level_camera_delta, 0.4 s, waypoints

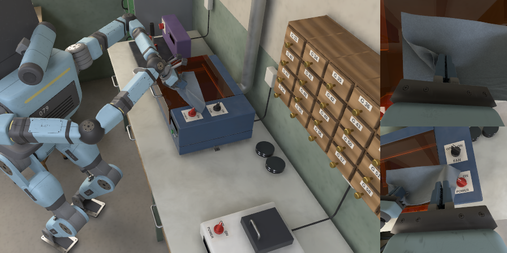R -26 1006 1339, 68 71 20, 28 0 -96, 3. L -56 1131 1542, 67 74 7, 10 1 -99, 2. Camera 2205, 1 69 72, 100 -1 0

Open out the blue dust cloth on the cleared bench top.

R502474488500499500503 L500506500499501501499
